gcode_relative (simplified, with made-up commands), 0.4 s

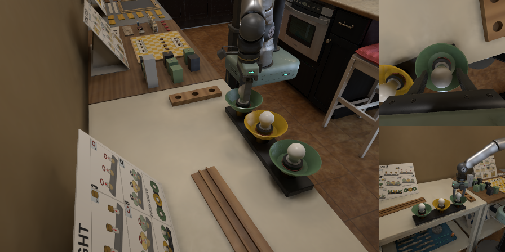R 400 -264 939, 1 0 -100, -97 25 -1, 64. Base. Camera 1055 -657 1424, -73 21 -65, 30 95 -3

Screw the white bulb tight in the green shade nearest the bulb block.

G91 G1 X0.3 Y-0.3 Z0.0 A0.0 B0.0 C0.0 S34.5
